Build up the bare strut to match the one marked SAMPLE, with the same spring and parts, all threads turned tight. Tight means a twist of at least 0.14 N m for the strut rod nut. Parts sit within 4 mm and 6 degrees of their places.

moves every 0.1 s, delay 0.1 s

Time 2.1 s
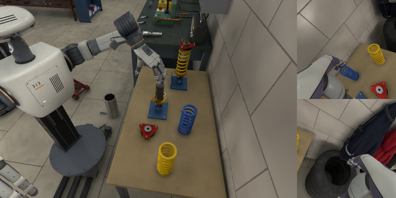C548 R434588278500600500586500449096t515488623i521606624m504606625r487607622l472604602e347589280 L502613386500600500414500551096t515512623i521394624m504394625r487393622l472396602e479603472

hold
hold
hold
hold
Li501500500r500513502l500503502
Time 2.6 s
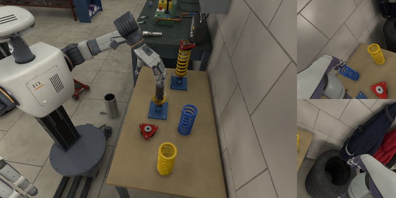C548 R434588278500600500586500449096t515488623i521606624m504606625r487607622l472604602e347589280 L502613386500600500414500551096t515512623i521394624m504394625r487393622l472396602e479603472

Li502500500m501500500r500546492l502524507
Li502500500m502500500r502560468l506556494
Lr503546450l507559464
Lr502518456l504535454
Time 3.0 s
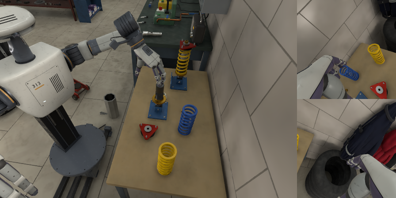C548 R434588278500600500586500449096t515488623i521606624m504606625r487607622l472604602e347589280 L502613386500600500414500551096t515512623i523395624m505394625r488442610l474427609e479603472

Lr501503477l501506469
Ll500499488
Lt500498501i500503501m500502500r500500498l501499495
L505500507499499500500t500488501i500515501m500512500
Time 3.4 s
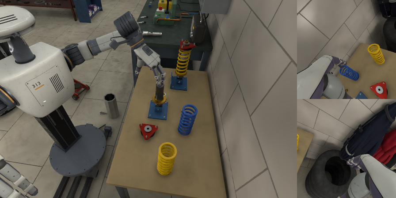C548 R434588279500600500586500449096t515488623i521606624m504606625r487607622l472604602e347589280 L502613386500600500414500551096t515512623i523394624m506394625r490460567l478461562e479603472

L512499517499498501500t500489501
L520502532497496502500t500487500i501510500m500512500
L526506543495494503500t500488500i501510500m500512500
L529513551493492503500t500493500i500504500m500512500
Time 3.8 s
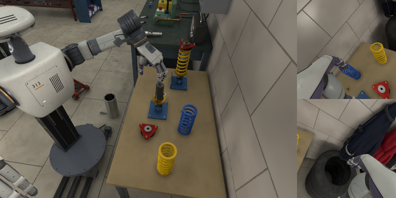C548 R434588278500600500586500449096t515488623i521606624m504606625r487607622l472604602e347589280 L506612391499600498413500549076t515499624i523410626m506407625r490460566l479461560e478605477

L528519552493491503500t500494500i500503500m500505500
L525525552493490503500t500498500e480522548
L523529551493490503500t500489500i500506500m500503500r500500498l500500499e477520546
L521533550492490503500t500499500i500499500m500501500r501500500l500501500e473521546
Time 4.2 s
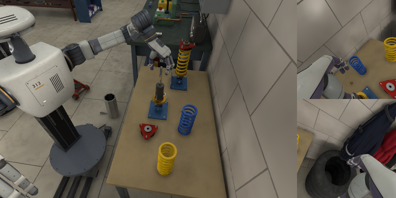C548 R434588279500600500586500449096t515488623i521606624m504606625r487607622l472604602e347589280 L516619411496599489408500539060t515490624i524415626m506416625r490460566l479461560e473613494

L519536548492491503500t500490499i499504499m500506499r500500499l500500499e471518542
L517540547492490503500t500503500i500501500m501500500r500500501l500500501e469518540
L514543544492490502500i500501500e467515537
L511547541492490502500
